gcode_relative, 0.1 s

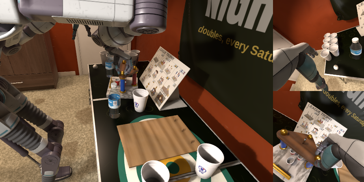R 540 96 178, 0 1 -100, 99 -12 0, 17, tips 20 37 153, 33 75 155, 9 74 154. L 314 581 285, 2 2 -100, -87 -50 -3, 119, tips 21 14 152, 30 -130 154, 6 -130 154. Base. Camera 333 -846 624, 26 81 -52, 96 -28 5

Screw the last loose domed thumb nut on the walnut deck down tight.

T1 G91 G1 X0.0 Y0.0 Z0.0 A0.2 B-0.1 C-11.9 S2.6
